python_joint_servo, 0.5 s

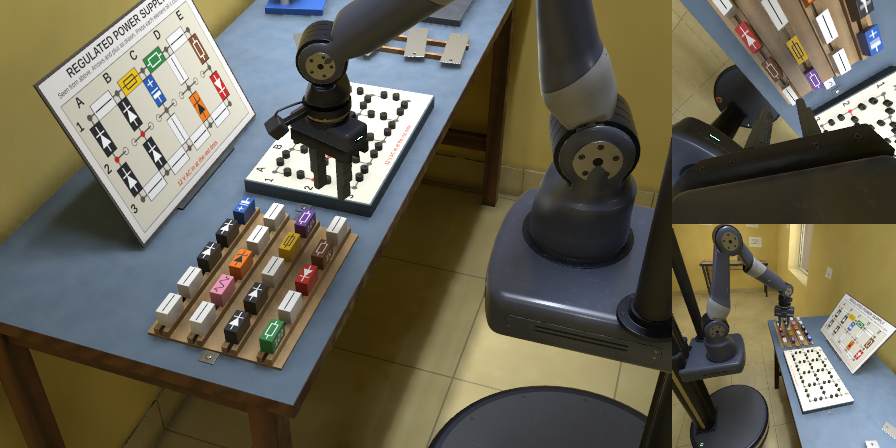R joints -14 23 102 -1 54 -56, 421 88 118, 0 -1 -100, 94 -34 0, 36. Torso joints 520. Base. Camera 6 1090 909, 30 -72 -62, -94 -35 -4
arm.servo_j([-0.242, 0.410, 1.787, -0.010, 0.948, -0.974])
arm.gripper.move(0.036)
torso.move(0.520)
base.move(0.000, 0.000, 0.000)

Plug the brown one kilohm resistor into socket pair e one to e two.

arm.servo_j([-0.336, 0.551, 1.772, -0.007, 0.822, -1.205])
